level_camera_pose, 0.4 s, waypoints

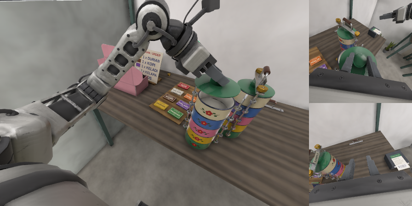R 492 166 156, 49 57 66, 80 0 -60, 34. L 168 152 273, 82 58 -2, -3 0 -100, 37. Base. Head 27 42. Camera 502, 0 67 74, 100 0 0
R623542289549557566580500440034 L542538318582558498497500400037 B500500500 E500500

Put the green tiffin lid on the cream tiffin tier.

R623541289 L551548326582558499499501400026
